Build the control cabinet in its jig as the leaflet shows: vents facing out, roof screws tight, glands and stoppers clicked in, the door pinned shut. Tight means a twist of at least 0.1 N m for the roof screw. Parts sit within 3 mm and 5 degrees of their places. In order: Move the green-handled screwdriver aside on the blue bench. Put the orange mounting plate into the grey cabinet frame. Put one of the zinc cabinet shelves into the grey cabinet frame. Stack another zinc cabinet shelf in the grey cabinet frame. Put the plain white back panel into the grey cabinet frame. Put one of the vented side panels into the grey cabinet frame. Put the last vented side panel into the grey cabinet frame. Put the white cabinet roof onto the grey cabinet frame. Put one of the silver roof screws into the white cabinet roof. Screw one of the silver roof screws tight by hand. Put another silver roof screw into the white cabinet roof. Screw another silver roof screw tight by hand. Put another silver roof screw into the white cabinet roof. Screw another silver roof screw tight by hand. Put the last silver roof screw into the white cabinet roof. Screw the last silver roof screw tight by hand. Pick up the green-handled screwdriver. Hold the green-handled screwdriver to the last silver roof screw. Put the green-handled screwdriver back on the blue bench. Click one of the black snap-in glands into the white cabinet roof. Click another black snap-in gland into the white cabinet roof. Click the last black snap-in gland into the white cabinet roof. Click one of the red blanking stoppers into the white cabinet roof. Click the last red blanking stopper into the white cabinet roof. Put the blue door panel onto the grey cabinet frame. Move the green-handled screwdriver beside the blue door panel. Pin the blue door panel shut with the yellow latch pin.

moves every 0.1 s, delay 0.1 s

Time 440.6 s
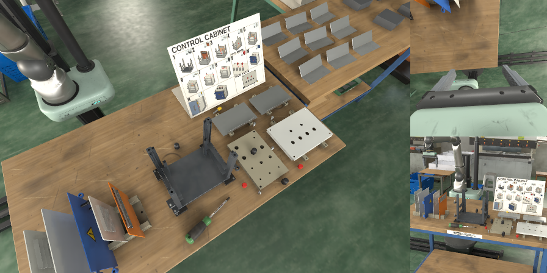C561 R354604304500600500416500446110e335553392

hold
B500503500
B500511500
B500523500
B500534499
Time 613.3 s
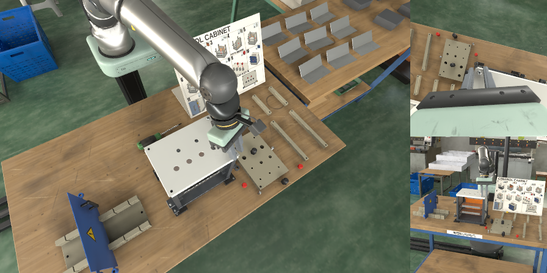C561 R524629307531593479444500417021e442565382

R500501501500462500500
R500501502500465500500
R500502502500470500500
R500501501500482500500
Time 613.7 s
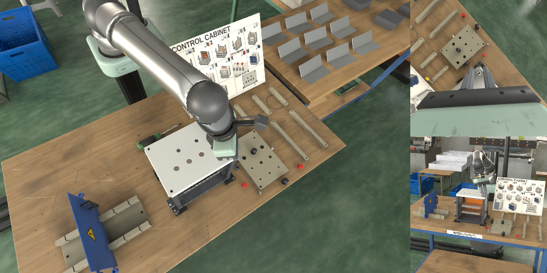C561 R525629308538593499499500400021e441577374

R501501501500494500479
hold
R500500500
hold
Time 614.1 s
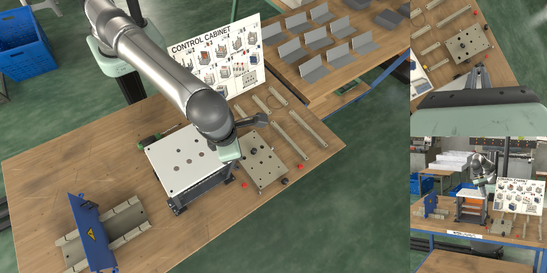C561 R525629308538593505515500401010e444583373

R500500500500502500500
R500500500500510500500
R500500499500518500500
R500500499500523500500
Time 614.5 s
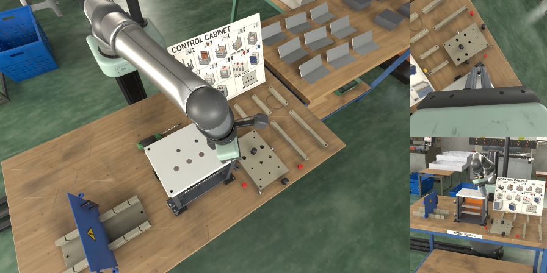C561 R525629308538593501505500400010e442580374

R500500499501526500500e491478507
R500500499501529500500
R499500498500531500500
R499500498500532500500
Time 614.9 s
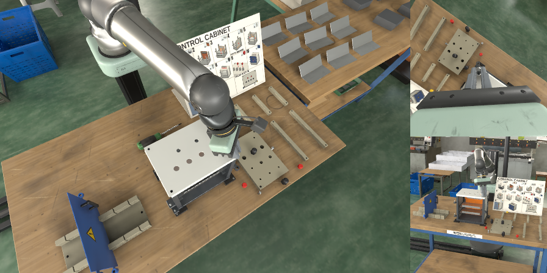C561 R525629307535592484458500409010e439567379

R499500499501533500500
R499500499501534500500
R498500499501535500500
R498500499501535500500
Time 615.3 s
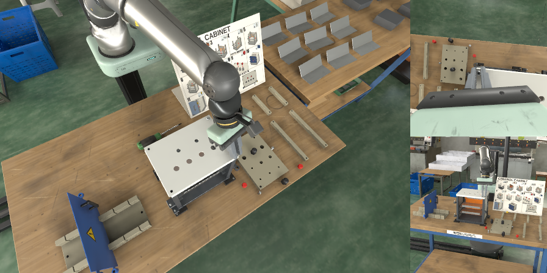C561 R524629307524593471423500437010e444563385

R498500499500534500500
R498500500500532500500
R498500500500531500500
R498500500500530500500
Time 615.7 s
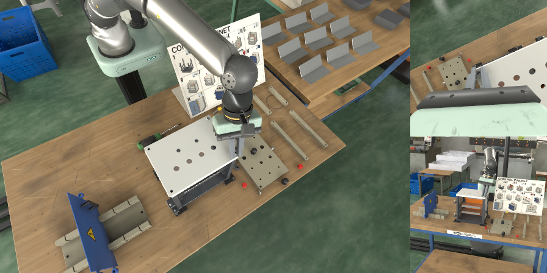C561 R523629306507593463401500483010e454565390

R498500500500528500500
R498500500500525500500
R498500500500521500500
R499500500500512500500
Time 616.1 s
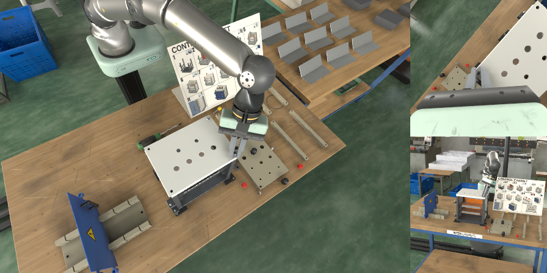C561 R523629306491593463403500524010e462576391

hold
hold
R499500500500500500515
R499500500500500500506
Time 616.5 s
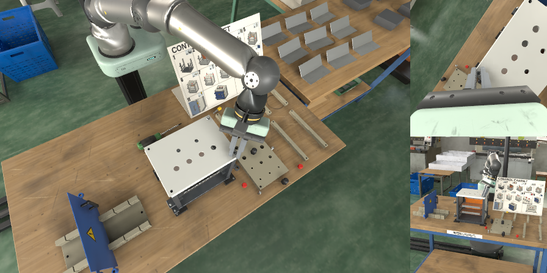C561 R523629306489593464405500530010e464581390

R500500500
hold
R501500500500498500505
R501499500500487500500
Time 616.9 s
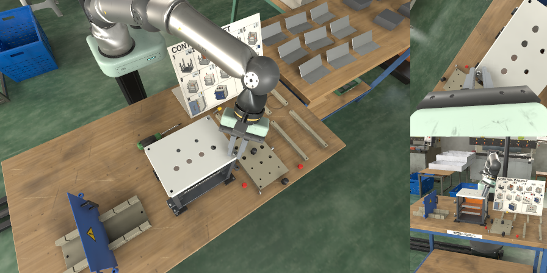C561 R523629306489593464404500529021e464580390

R501499500500475500500
R501498500500467500500
R502499500501464500500e473474494
R502500501501461500500
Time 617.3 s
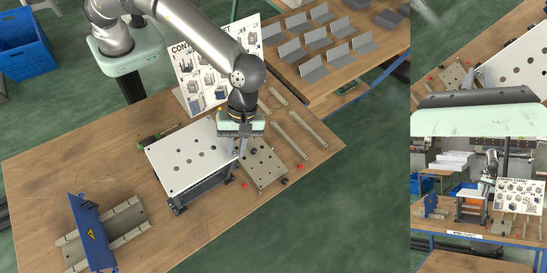C561 R523629306503593462400500490021e458569392

R502499501500459499500
R503499501500457499500
R502500501500456500500
R501501501500457500500
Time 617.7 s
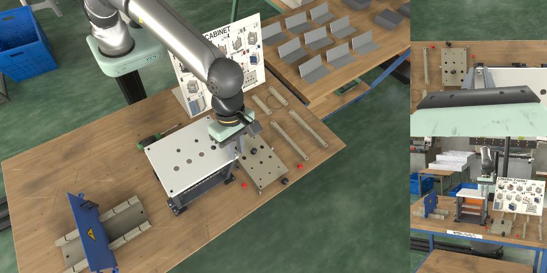C561 R524629307527593474432500427021e443564384

R501500502500458500500
R501500502500460500500
R501502502500462500500
R500502502500465500500
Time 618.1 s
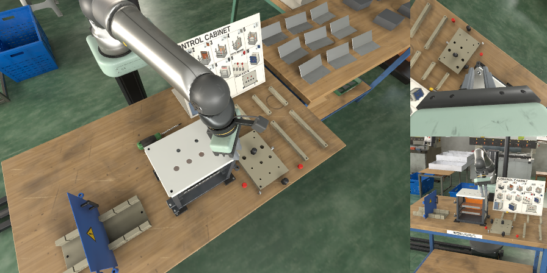C561 R525629308537593495486500401021e440573376

R500501501500470500500
R500501501500483500500
R501501501500495500479
R500499500500499500500
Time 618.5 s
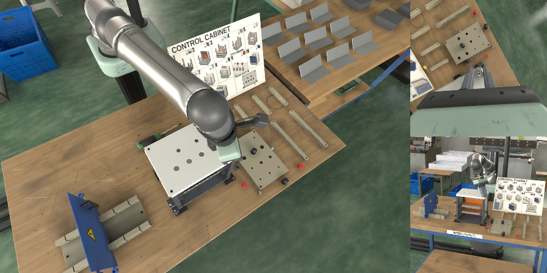C561 R525630308537593505514500401018e444582373

hold
hold
R500500500500502500500
R500500500500510500500
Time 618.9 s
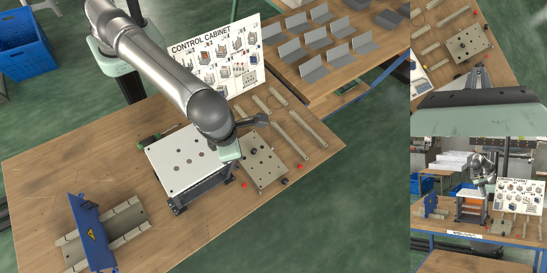C561 R525629308537593505515500401010e444583373

R500500499500518500500
R500500499500523500500
R500500499500526500500
R500500498501529500500
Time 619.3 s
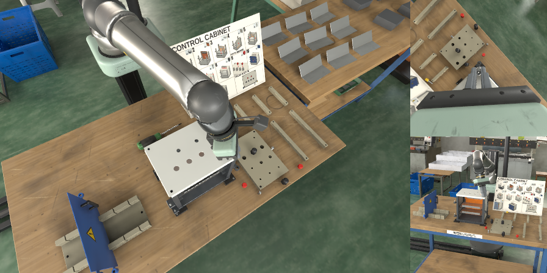C561 R525629308537593494486500401010e440575375

R499500498501531500500
R499500498500532500500e505484514
R499500499500533500500
R499500499500534500500
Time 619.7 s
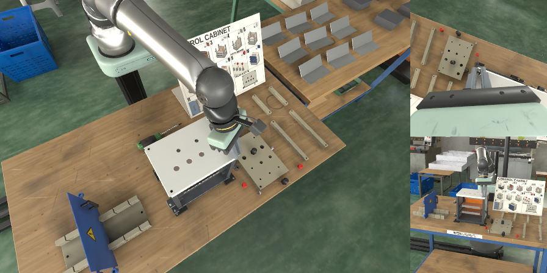C561 R524629307531593478442500419010e441566381

R498500499501535500500
R498500499501534500500
R498500499500534500500
R498500499500533500500
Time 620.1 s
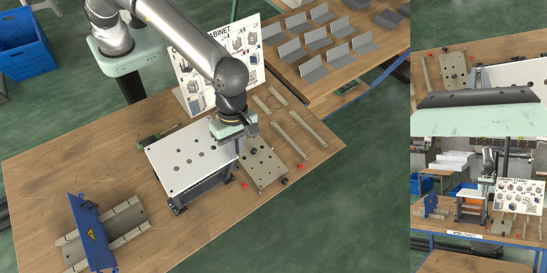C561 R524629306515593466409500459010e449564388

R498500500500531500500
R498500500500529500500
R498500500500528500500
R498500500500525500500
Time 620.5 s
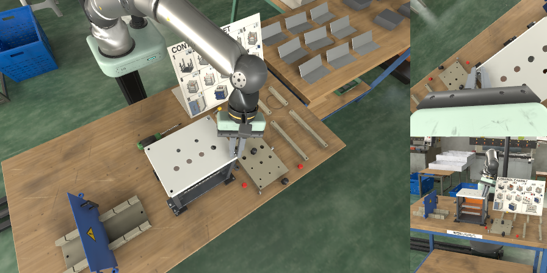C561 R523630306498593463400500505010e458570391

R498500500500521500500
R499500500500512500500
hold
hold
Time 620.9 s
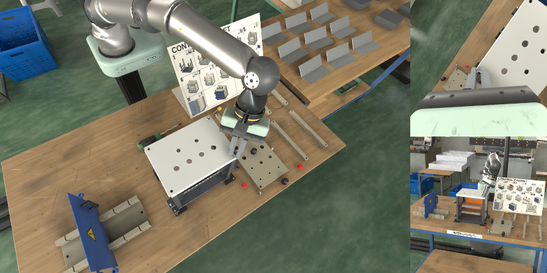C561 R523630306489593464405500530010e464581390

R499500500500500500514
R499500500500500500507
hold
hold
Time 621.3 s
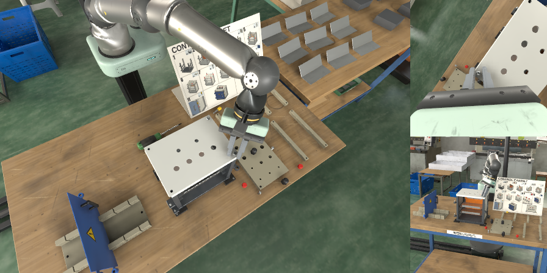C561 R522630306489593464405500530017e464581390

R501500500500498500505
R501500500500487500500
R502499500500475500500
R501498500500468499500
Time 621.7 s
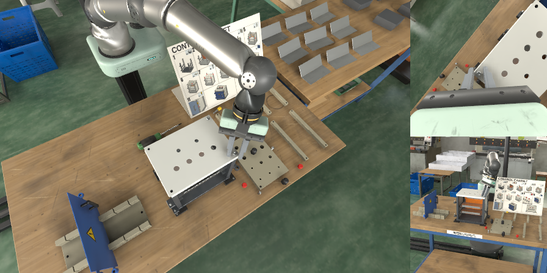C561 R523629306496593463401500511022e461573391

R502499500500464499500
R502499501500461500500
R503499501500459500500e471488485
R502500501500457500500
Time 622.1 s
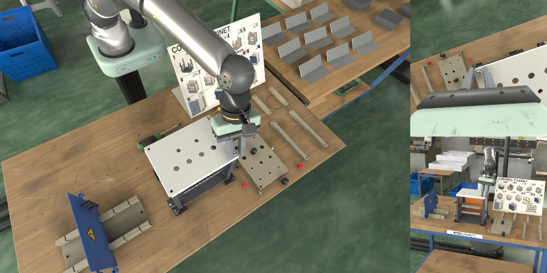C561 R524629307514593465408500461022e452565390

R501500501500456500500
R502500502500457500500
R502501502501458500500
R501501501501460500500
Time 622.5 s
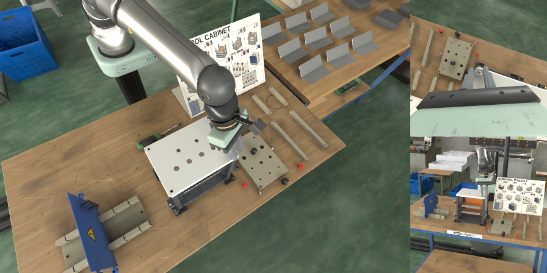C561 R525629307534593484458500409022e440568379

R500501501500462500500
R500501502500465500500
R500501502500470500500
R501501501500483500500
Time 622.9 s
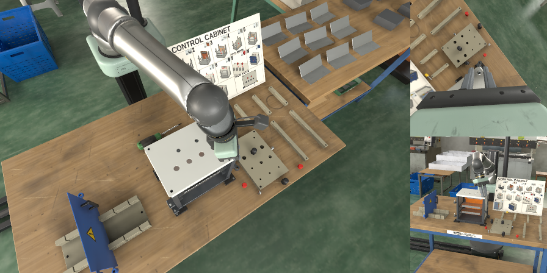C561 R525629308537593504510500400022e443581374

R500501501500494500479
hold
hold
hold
R500500500500502500500
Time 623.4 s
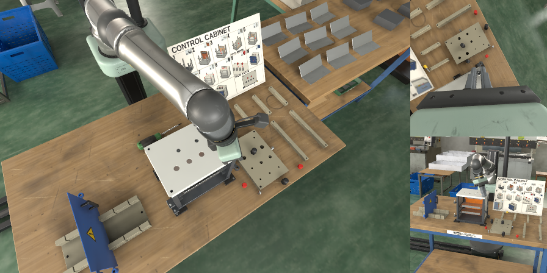C561 R525629308537593506515500401010e444583373

R500500499500510500500
R500500499500518500500
R500500499500523500500
R500500498500526500500
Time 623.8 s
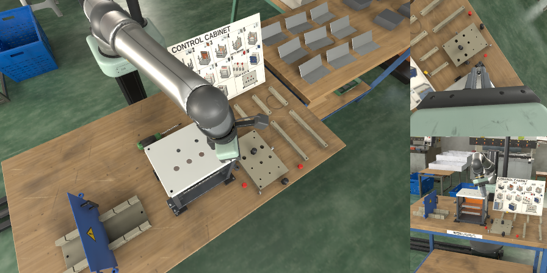C561 R525629308538593500501500400010e441578374

R500501498500529500500
R499501498500531500500
R499501498500532500500
R499501498500533500500
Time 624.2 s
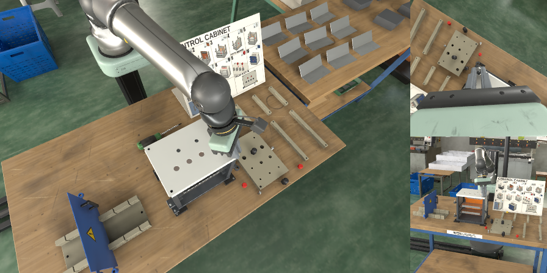C561 R525629307534593484458500409010e440568379

R499501499501534500500
R498501499501535500500
R498501499500535500500
R498501499500534500500e520507510
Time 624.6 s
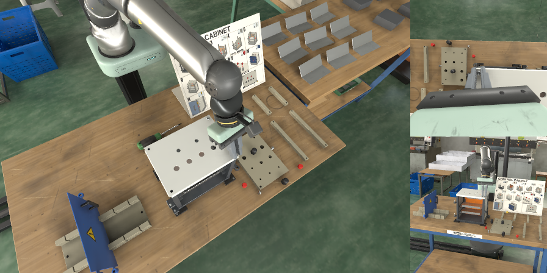C561 R524629307522593469418500442010e447563387

R498501499501533500500
R498501500501531500500
R498501500500529500500
R498501500500528500500
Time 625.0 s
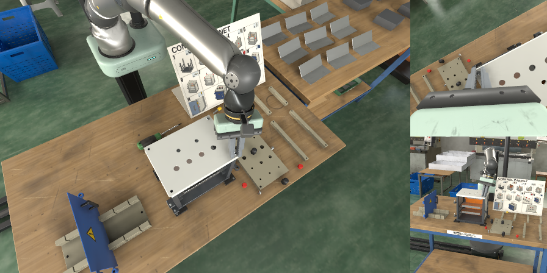C561 R523629306504593463401500489010e456568391

R498501500500525500500
R498501500500521500500
R499501500500512500500
R499501500500504500500
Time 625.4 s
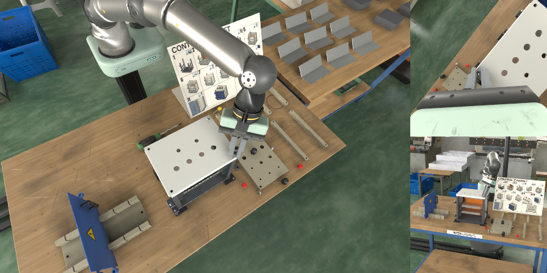C561 R523629306490593463404500527010e463578390

hold
hold
R500501500501500500515
R500501500501500500507
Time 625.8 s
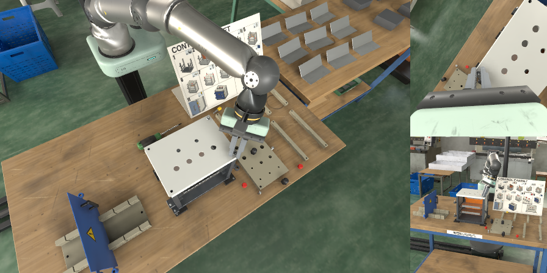C561 R523629306489592464405501531010e464580390

R500500500
hold
R501499500500493500505
R501499500500480500500
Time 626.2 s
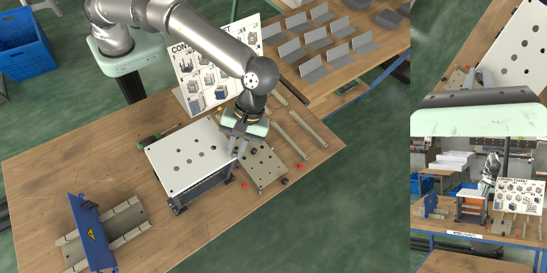C561 R522630306489593464405500531017e464581390

R501499500500470500500
R501499500500466500500
R502500500500463500500
R502499501500460500500
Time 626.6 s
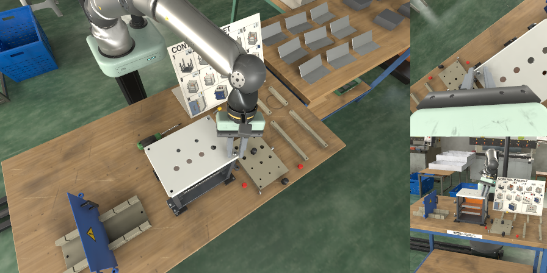C561 R523629306503593463400500491022e456568391

R502498501500458500500
R503499501500456500500
R502500501501456500500
R501501502501457500500
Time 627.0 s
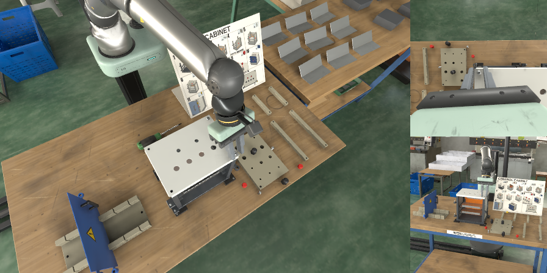C561 R524629307525593472426499433022e445563386

R501501501500459499500
R501501502500461499500
R500501502500464500500
R500502502500467500500
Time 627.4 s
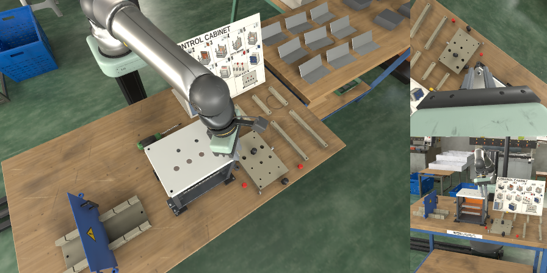C561 R525629308537593492479500402022e440572377

R501501502500476500500
R501501501500489500500
R500500500500497500479
hold
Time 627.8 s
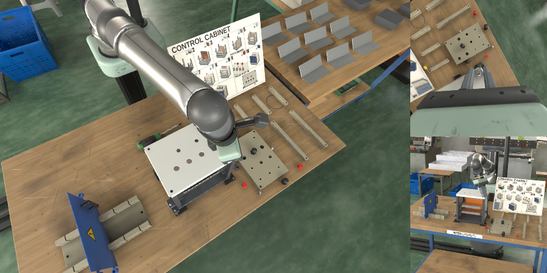C561 R525629308537593506514500401022e444583374

R500501500
hold
R500501500500506500500
R500501499500514500500
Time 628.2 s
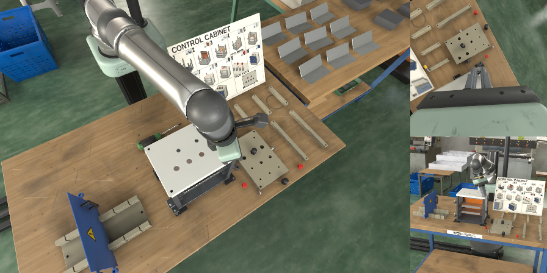C561 R525629308537593506515500401010e444583374

R500501499500521500500
R500501498500525501500e488477506
R500501498500528501500
R500501498500530500500
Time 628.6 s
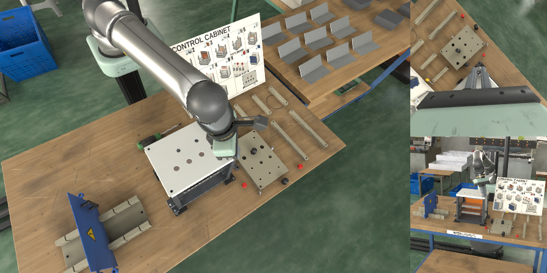C561 R525629308537593492480500402010e439571376

R499501498500531500500
R499501498500532500500
R499501498500534500500
R499501499500535500500
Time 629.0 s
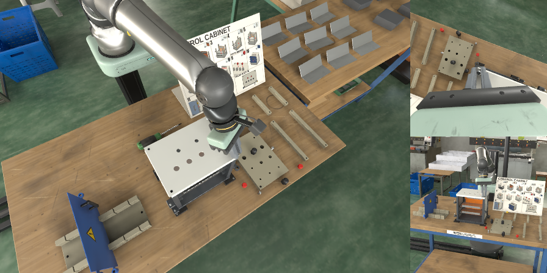C561 R524629307531593478442500419010e441565382

R498501499501535500500
R498501499501534500500
R498501499500533500500
R498501499500532500500
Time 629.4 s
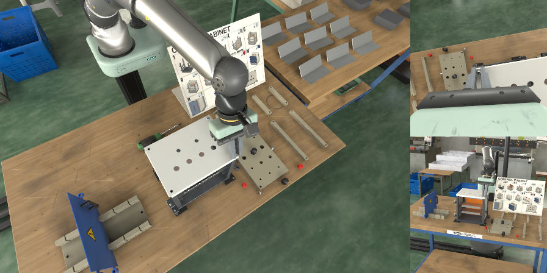C561 R524629306516593466408500460010e450564389

R498501500500531501500
R498501500500528501500
R498501500500526500500
R498501500501524500500
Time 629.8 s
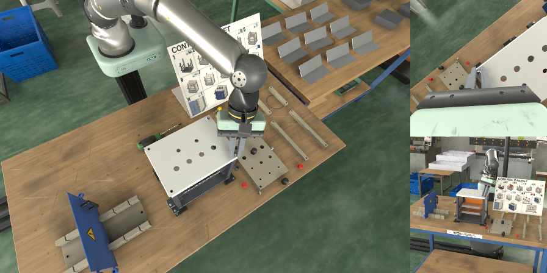C561 R523629306498593462400500505010e459571391

R499501500501517500500
R499501500500508500500
hold
hold
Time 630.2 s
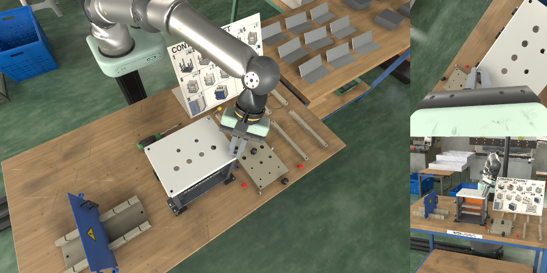C561 R523629306489593464405500531010e464581390

R500501500500499500515
R500501500500499500507
hold
hold
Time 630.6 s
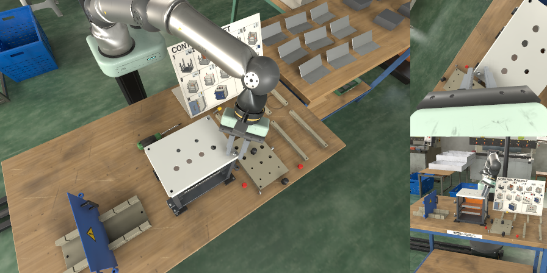C561 R523630306489593464405500530019e464580390

R500499500501498500505
R501499500501487500500
R501500499500475500500
R501498500500468500500
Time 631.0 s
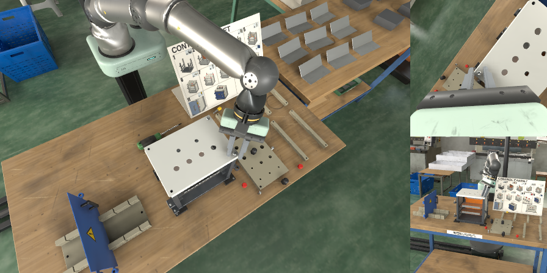C561 R523630306492593464402500522022e463577390

R502499500500464500500
R503499501500461499500
R502499502500459499500
R502499501500457500500e471495481
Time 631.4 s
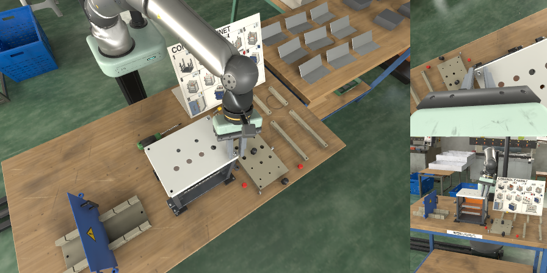C561 R524629306512593464405500469022e452565390

R502500501500456500500
R501501501500457500500
R501501502500458500500
R501501502501460500500
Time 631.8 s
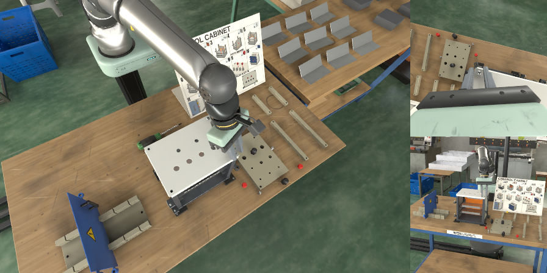C561 R524629307531593479444500417022e441565382

R500501501501462500500
R501501501500465500500
R501501502500470500500
R500501502500483500500
